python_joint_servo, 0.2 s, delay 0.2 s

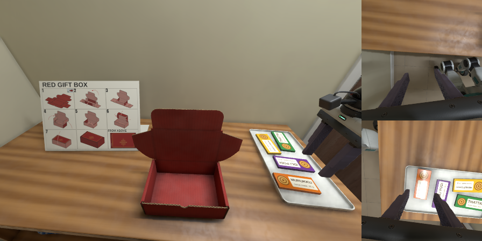R joints 87 86 -68 111 -83 108 -47, 354 -443 127, 0 0 -100, 96 -29 0, 67. L joints 138 87 -108 125 -70 112 -138, 298 379 171, 0 0 -100, 0 -100 0, 70. Torso joints 284. Base. Camera 157 -12 451, 81 -11 -57, -14 -99 0
right.servo_j([1.513, 1.504, -1.189, 1.939, -1.455, 1.880, -0.824])
right.gripper.move(0.067)
left.servo_j([2.402, 1.512, -1.893, 2.183, -1.225, 1.951, -2.410])
left.gripper.move(0.070)
torso.move(0.284)
base.move(0.000, 0.000, 0.000)

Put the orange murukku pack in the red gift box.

right.servo_j([1.456, 1.513, -1.222, 1.955, -1.489, 1.795, -0.817])
left.servo_j([2.402, 1.511, -1.894, 2.183, -1.225, 1.951, -2.410])
